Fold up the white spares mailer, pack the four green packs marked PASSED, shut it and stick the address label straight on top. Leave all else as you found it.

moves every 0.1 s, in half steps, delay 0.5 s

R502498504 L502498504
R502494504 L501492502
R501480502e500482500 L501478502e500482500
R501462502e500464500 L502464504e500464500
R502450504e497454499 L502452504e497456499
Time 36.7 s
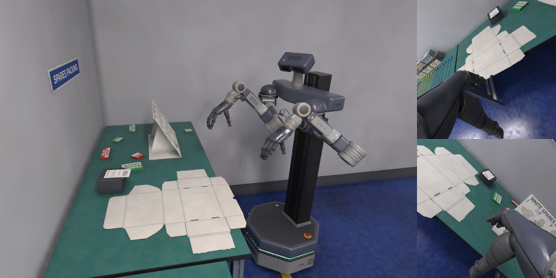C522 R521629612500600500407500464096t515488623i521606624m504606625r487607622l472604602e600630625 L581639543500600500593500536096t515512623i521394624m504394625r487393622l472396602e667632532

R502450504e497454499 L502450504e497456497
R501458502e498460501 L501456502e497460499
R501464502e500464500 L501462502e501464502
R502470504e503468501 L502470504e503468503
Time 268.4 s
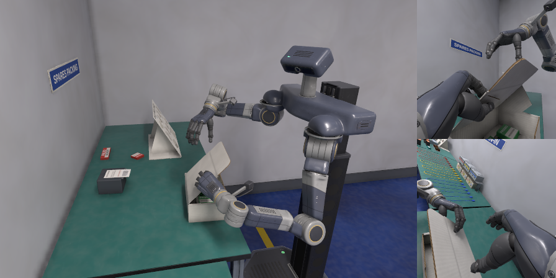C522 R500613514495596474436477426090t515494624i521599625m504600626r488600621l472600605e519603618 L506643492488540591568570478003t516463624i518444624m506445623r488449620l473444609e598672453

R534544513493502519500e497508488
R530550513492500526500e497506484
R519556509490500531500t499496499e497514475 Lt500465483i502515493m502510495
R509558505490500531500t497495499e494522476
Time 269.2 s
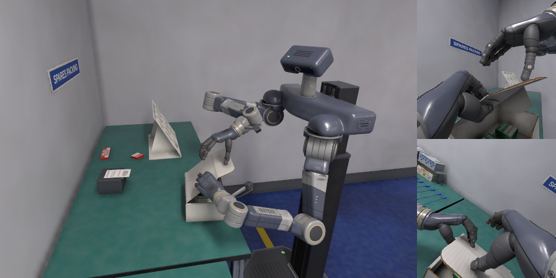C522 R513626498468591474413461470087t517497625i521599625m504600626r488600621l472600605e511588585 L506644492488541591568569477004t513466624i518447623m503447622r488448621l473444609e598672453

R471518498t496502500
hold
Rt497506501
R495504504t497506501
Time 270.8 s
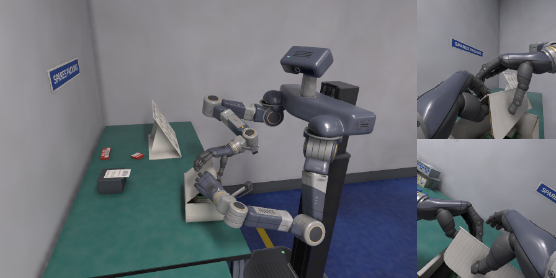C522 R506639496454583469421446472091t514493624i521599625m504600626r488600621l472600605e510593584 L506644491488540591569570478004t513465624i521446624m505446622r488448620l473444609e597672453

R515530509 L518526510494500525500
R534506513t500504500e499508483 L510516508495500513500
R541474519e501492487
R528440523e500470509
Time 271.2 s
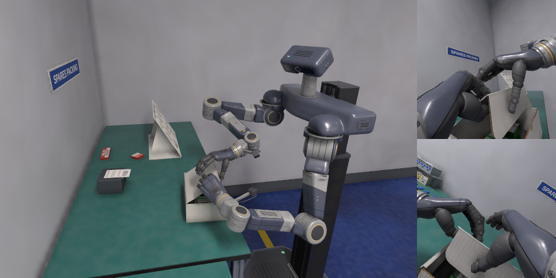C522 R508644496454583469421446472089t514495625i521599625m504600626r488600621l472600605e510597582 L509647492481541589556579475004t514465624i521446624m505446622r489449620l473444609e601673457

R504428523501500497500t501497500e500460539
R470444520502498495500t501495500 L502504505497502499500
R446474518504496489500
R431498513505494487500e513490586
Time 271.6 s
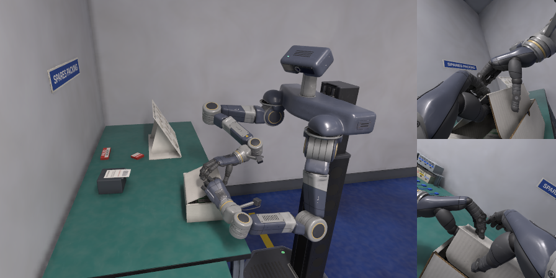C522 R513649498454583468421446472088t514496625i521599625m504600626r488600621l472600605e509601579 L511652493473540588542587473004t515465624i521445624m505446622r489449620l473444609e603675461

R434512510504494489500e513498569
R456526509503496492500e508508547
R482532508502498495500e503514525 Lt504465482r500506496
R495518504499498498500
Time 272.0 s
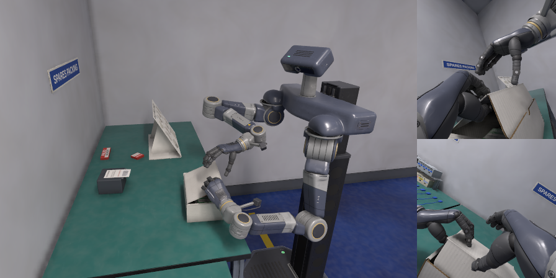C522 R514637502455584469420447471088t515496625i521599625m504599626r488600621l472600605e510594586 L511652493474540588541587472004t515465624i522445624m505446622r489449620l473444609e603675461

hold
R503502501500500500500t500500499
hold
R501500502t500499499 L501500502t502477491i499507497m500506497r501503498
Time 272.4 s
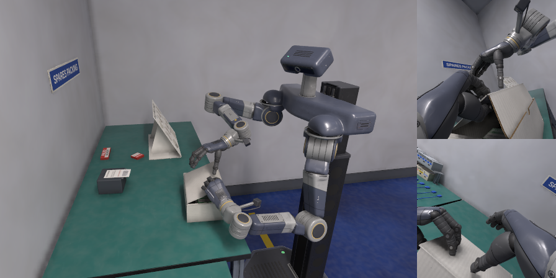C522 R501639504464589471417455466090t515494625i521599625m504599626r488600621l472600605e512593600 L511652493474541588541587472004t515465624i522445624m505446622r489449620l473444609e603675461

L503500497t500496499i500501500m500501500r500501500
L505500487t500501500i500499500m500499500r500499500l500499500
L509502476t500503500i500498500m500497500r500498500l500497500
L511506466t500503500i500497500m500496500r500497500l500495500
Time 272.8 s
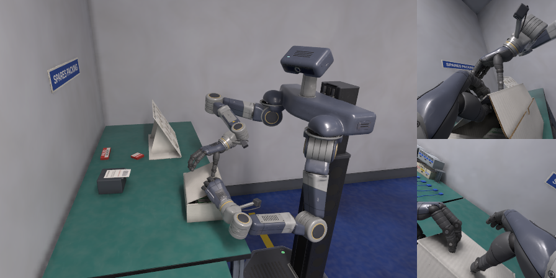C522 R500642504465589470417456465089t515495625i521599625m504599626r488600621l472600605e512594601 L511652493474541588541587472004t515465624i522446624m505446622r488450619l473444609e603675461

L511506460t500507500i500494500m500493501r500495500l499491500
L513504455t500509499i500489500m500486502r500488500l499487500
L515502445t500508499i499489500m499486502r500488500
R504504500 L516496442498498501500t500506499m499493501r500486501l500493500
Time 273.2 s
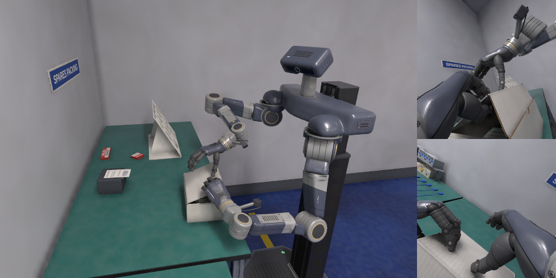C522 R500642505465589470417456465090t515495624i521599625m504599626r488600621l472600605e512594601 L512652492475541588541586472006t515466624i522444625m505445622r488448620l473444609e603675461

R510518502 L513484457496494502500t500501500i500499500m499500501r499494501
R514532502 L513476470495490502500t500498501
R514536502e495522494 L512476477493488503500t500497501
R511534504e498518490 L511476475494486505500
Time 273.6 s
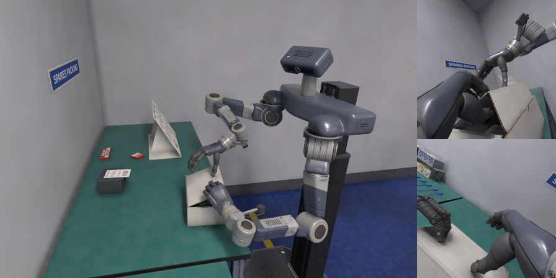C522 R500642505465589470417456465090t515494624i521599625m504599626r488600621l472600605e512594601 L514653484474541587542586471023t515474625i522436625m505437623r488441620l472435609e603675459

R508530503e498518495 L511476475494488505500e511498495
R508528503e498520496 L511476475494488505500
R505528502t499498500e497518497 L511474475495488504500
R505522502t499497500 L511478480495490504500
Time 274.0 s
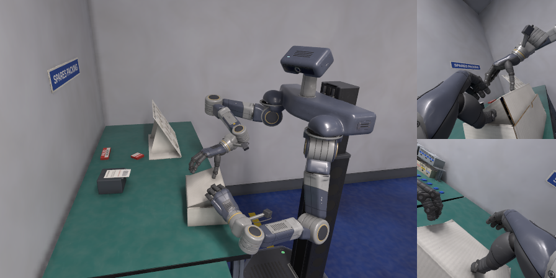C522 R501645505465589470417456465089t515495624i521599625m504599626r488600621l472600605e512597601 L516651473470543585542586471033t515478624i521430625m504430625r487429621l472428609e603674457

R503512503 L507488490496494502500
hold
hold
hold
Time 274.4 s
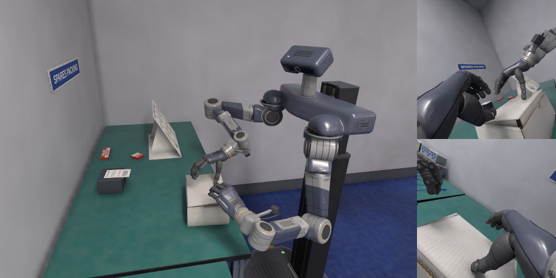C522 R503652505465589470417456465088t515496624i521599625m504599626r488600621l472600605e511601599 L518646467460546579542586471031t515476625i521430625m504431625r487430621l472428609e606674456

Rt500497499
hold
R503500501 L500500500
hold
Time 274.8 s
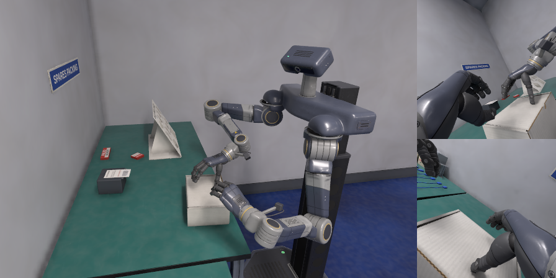C522 R504655505465589470417456465089t515495625i521599625m504599626r488600621l472600605e511603599 L519643464456547576542586471031t515476625i521430625m504431625r487430621l472428609e606674456

L501498502
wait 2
R501464502
R501428502e504456509
R501412502t500501500e507444510
R503420501e508450507
R503450501
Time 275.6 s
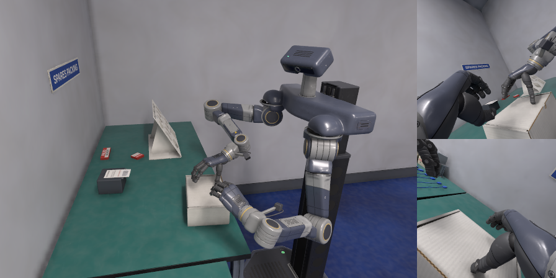C522 R504655505465589471417456465090t515494624i521599625m504599626r488600621l472600605e511603599 L519643464456547576542586471031t515476625i521430625m504431625r487430621l472428609e606674456

Rt500501500
hold
hold
hold
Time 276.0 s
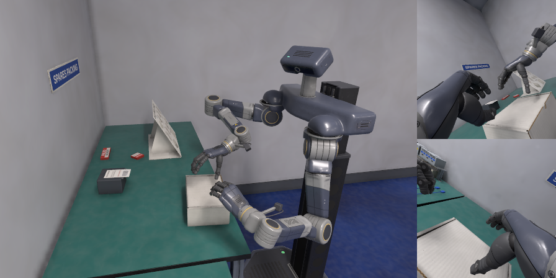C522 R503643505465589470417456465092t515492624i521599625m504599626r488600621l472600605e512595600 L519643464456547576542586471031t515476625i521430625m504431625r487430621l472428609e606674456

hold
R508490533515484489500 L518492501485504496500t500494500i500503501m500505500r500504500l500505500
R515480568528466479500 L534486502469508490500
R520474583531460475500e566474626 L542480505464510488500t500494500i500504500m500505500r500504500l500505500
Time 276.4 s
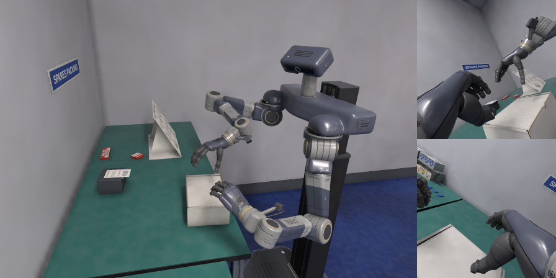C522 R503637505465589470417456465090t515494624i521599625m504599626r488600621l472599605e513591601 L519643464456547576542586471031t515476625i521430625m504431625r487430621l472428609e606674456

R524474582530458473500e558522603 L540480506464510488500t500495500i500507500m500505500r500504500l500505500
R522476582528456474500e550554587 L538484502463510486500t500495500m500505500r500504500l500505500
R524480588525452478500e553550575 L538484502465510485500t500495500i500506500m500505500r500504500l500505500
R530490601518446485500e570556578 L539484504466510487500t500495500i500507500m500505500r500504500l501505500
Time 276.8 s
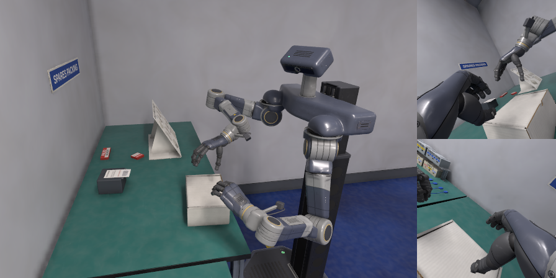C522 R504636510473593475418464455090t515494624i521599625m504599626r488600621l472599605e514589606 L521643464458554573544582464026t515474625i521432626m504433625r487432621l472430609e606673455

R534498610507444492500 L539484504464510488500t500495500i500506500m500505500r500504500l500505500
R537508615494444501500 L540482506464510488500t500495500i500507500m500505500r500504500l500505500e502454440
R535516616483446506500 L540484506464510488500t500495500i500507500m500506500r500504500l500505500e513440433
R534520614478448510500 L539486504464510488500t500496500i499504500m500503500r500505500l500505500e521428425
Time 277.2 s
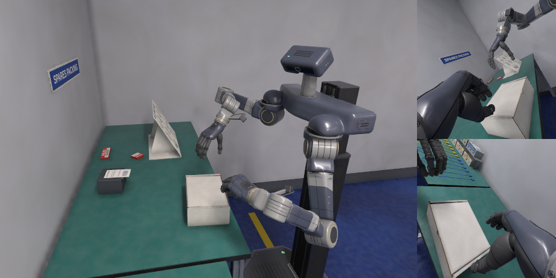C522 R510631529496600492433491426090t515494624i521599625m504599626r488600621l472599605e527591629 L530640464470576557548564440013t515467625i521438626m504439625r487437621l472437609e606669445

R531520602476452511500 L537488503468508488500t500488496i499507497m501504498r500507500e522424431
R521514561485470507500 L523492503481506493500t502475489i498515494m501507497e512448459
R507506521496488502500 Lt503471485i498517492m501508496
L501500497500500500500t503481492i499512495m500505498
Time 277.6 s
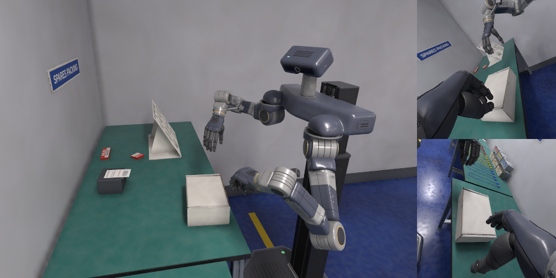C522 R517632552501600493468493406090t515494624i521599625m504599626r488600621l472599605e546608646 L539637464482592536548540422001t516461625i522446626m504445626r487441621l472443609e606661432

R502500499 Lt502492497i499507497m500502499
Lt500501500i498501499m499500500
Li499502499
L503498501
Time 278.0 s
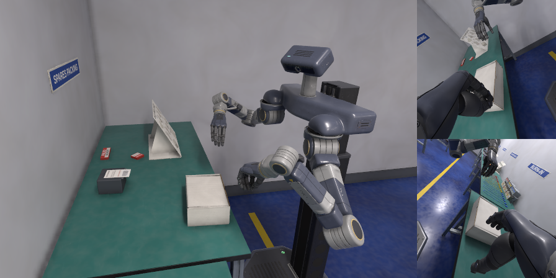C522 R522635569498598479495479402090t515494624i521599625m504599626r488600621l472599605e568630650 L545635464490598518545521413000t514455623i521448626m504450625r487448621l472447609e610647419

L503498501t501499499
hold
hold
Lm501500500
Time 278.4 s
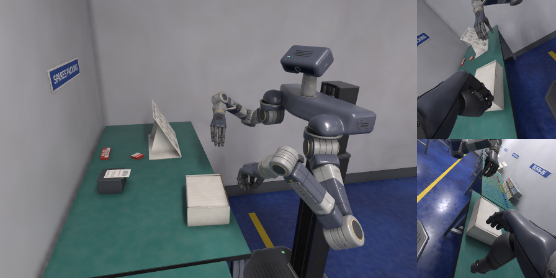C522 R522635569499598479496479402090t515494624i521599625m504599626r488600621l472599605e568629650 L545635464490598518546521414000t514456623i522448626m504449625r487449621l472447609e610647419

hold
B503497500
B512489499
R501500502 B524478498
B532471497
B533469496
R495502504 B529473497
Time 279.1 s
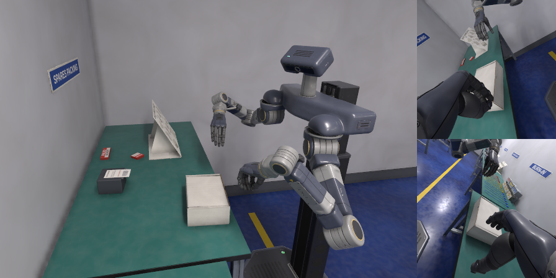C522 R522635569499598479496479402090t515494624i521599625m504599626r488600621l472599605e568629650 L545635464490598518546521414000t514457623i522448626m504449625r487449621l472447609e610647419

B519482498
hold
hold
hold
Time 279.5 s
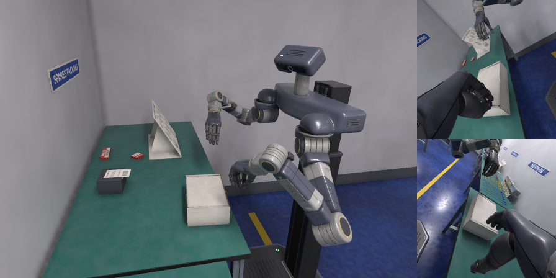C522 R512635575498598480496480402090t515494624i521599625m504599626r488600621l472599605e558629656 L535635470490598519545522413000t514457623i522448626m504449625r487449621l472447609e599647425

hold
hold
hold
hold
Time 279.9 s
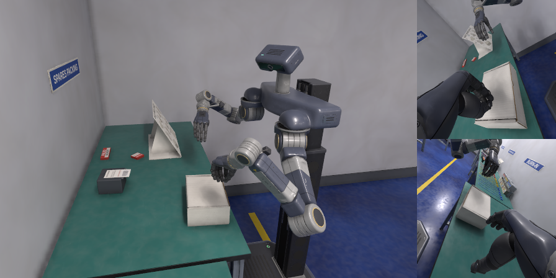C522 R500636583499598479495479402090t515494624i521599625m504599626r488600621l472599605e549629663 L522635478491598518545520413000t514457623i522448626m504449625r487449621l472447609e588647432

L505498498500500500500
L505498498
hold
hold
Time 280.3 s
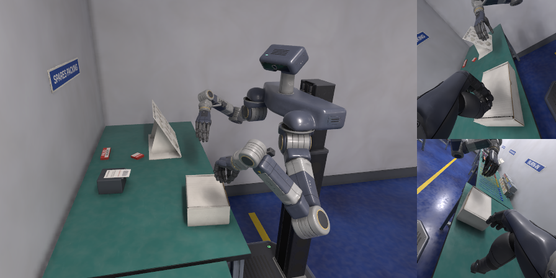C522 R502635582499598480495480402090t515494624i521599625m504599626r488600621l472599605e549629662 L524635477490598519545521413000t514457623i522448626m504449625r487449621l472447609e588647431

Rt500499500i501501500m501501500r500497500
Rt500497500i502503500m501503500r500479497l501488504
Rt500495500i503505500m502505500r501447477l504458500
Rt500495499i502505499m502506500r502445453l507441477
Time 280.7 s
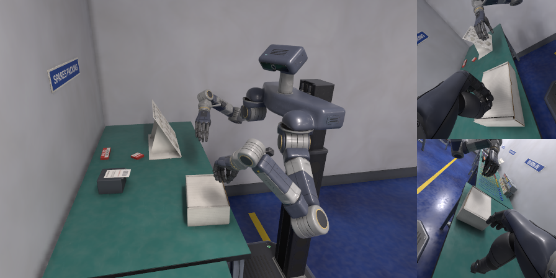C522 R502635582499598479495479402090t515494624i521599625m504599626r488600621l472599605e549629663 L524635477490598519545521413000t514457623i522448626m504449625r487449621l472447609e588646431

Rr504466450l506454454
Rl503481457
Rr500500488l500499476
Rl500502493
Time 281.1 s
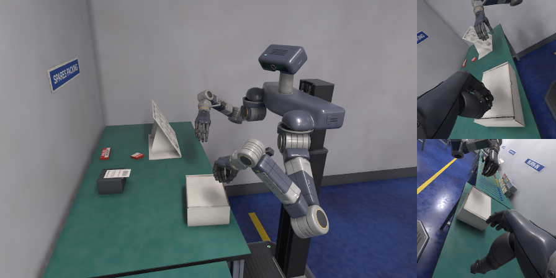C522 R502635582499598479495479402092t515493624i521601625m504600626r488594621l473597606e549629663 L524635477490598519545521413000t514457623i522448626m504449625r487449621l472447609e588646431

R491500495498508501500t500505501i500490501m500494499r500500498l501501497
R460506474494530507500t500511501i500484501m500488499r500500499
R432512456490550511500t500511501i500485501m500488500
R421514450486558513500t500513500i500487500m500487500e489512490
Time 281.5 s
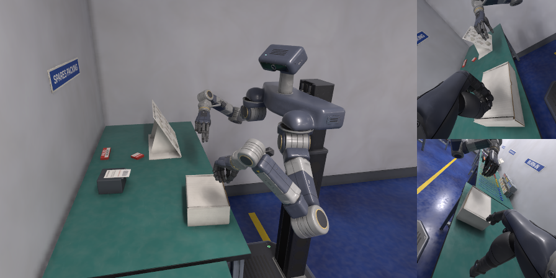C522 R502635582499598479495479402096t515488623i523606624m506606626r490540570l479537568e549629663 L524635477490598519545521413000t514457623i522448626m504449625r487449621l472447609e588646431

R418514449486560513500t500512500i500487500m500487500 Li500502500
R418514449487560515500t500512500i500488500m500488500
R421512450487558515500t500512500i500488500m500488500e451510478
R425510450487556515500t500511500i500495500m500488500e438524464
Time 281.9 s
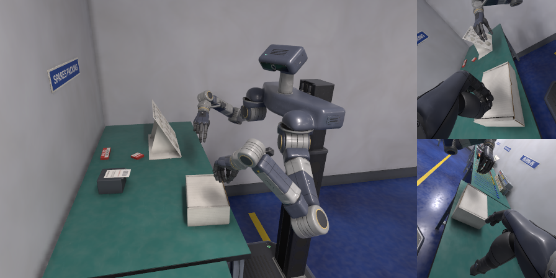C522 R498636580495597478485477404090t515493624i523596625m506600625r490540566l479539560e549631662 L524635477490598519545521413000t514457623i522448626m504449625r487449621l472447609e588646431

R428510451487554515500t500510500i500496500m500495500
R425510450487554515500t500503500m500495500
R422512449487556515500t500503500
R418518449486558517500t500504499i500497499m500497499r500500499e435560389
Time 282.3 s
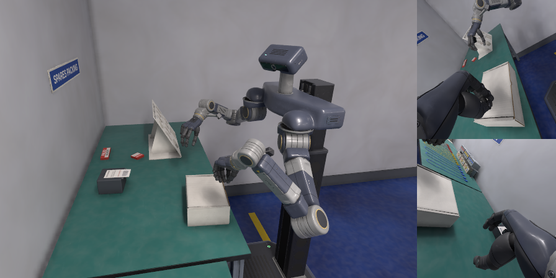C522 R479639569476594476448467421058t515508624i523580625m506584625r490540566l479539560e544633660 L524635477490598519545521413000t514457623i522448626m504449625r487449621l472447609e588646431

R414524451486556522500t500501500i500499500m500499500r500500499e448548390
R419542462485540531500t501506499i500497500m500497500l500500499e488550415
R426560476488522541500t500499501i500501501m500501501r500500501l500499500e529556447
R433570488492510545500t500499500r500500501l500499500e546554466
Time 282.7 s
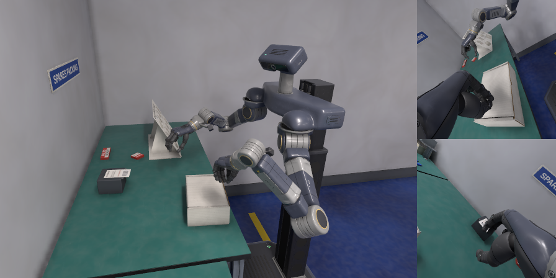C522 R461642558459589480426455451039t515520624i523573625m506575625r490540566l479539560e529642647 L524635477490598519545521413000t514457623i522449626m504449625r487449621l472447609e588646431

R441570491496502544500l500500501e542544468
R457558493498498534500t500499500l500501500e528530474 L501500502
R482532495499498518500
hold
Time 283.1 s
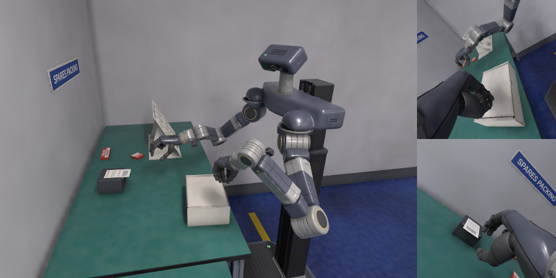C522 R442647548440579490422439486034t515522624i523571625m506572625r490540565l479539560e520653626 L524635476490598519545521413000t514457623i522449626m504449625r487449621l472447609e588646431

hold
hold
hold
hold
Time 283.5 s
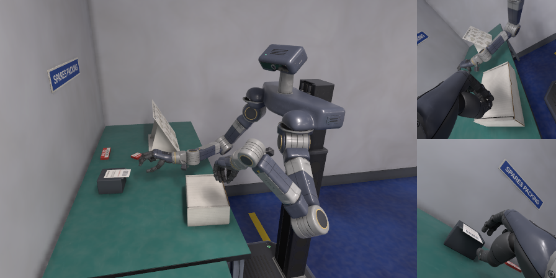C522 R428661546419558489442419492036t515521624i523572626m506573625r490540566l478539560e528662619 L524635477490598519545521413000t514457623i522449626m504449625r487449621l472447609e588646431

R498500501
hold
R499498503
hold
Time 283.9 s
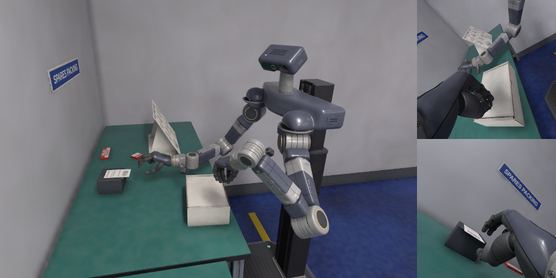C522 R428662545418556489445417492036t515521624i523572626m506573625r490540566l478539560e528663619 L524635477490598519545521413000t514457623i522449626m504449625r487449621l472447609e588647431

hold
R484504498498500501500
R464508494499500503500
R459508492
R459510492499500503500
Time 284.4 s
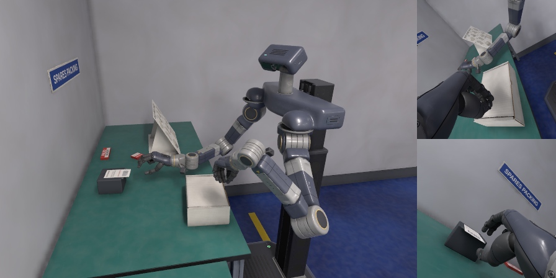C522 R427662545418556489445417492036t515521624i523572626m506573625r490540566l478539560e528663619 L524635477490598519545521413000t514457623i522449626m504449625r487449621l472447609e588647431

R460508494 Li499502499
R460508494499500503500
R459508492
R462508493499502503500e467478480
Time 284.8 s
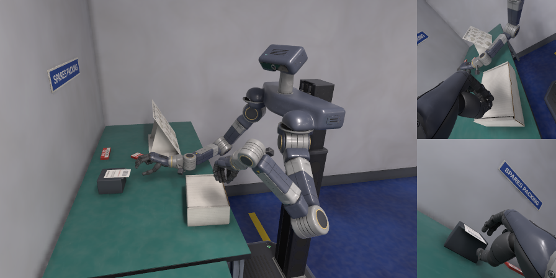C522 R423663545417555489445417492036t515521624i523572626m506573625r490540566l478539560e525661617 L524635477490598519545521413000t514457623i522449626m504449625r487449621l472447609e588647431

R479504496
hold
hold
hold
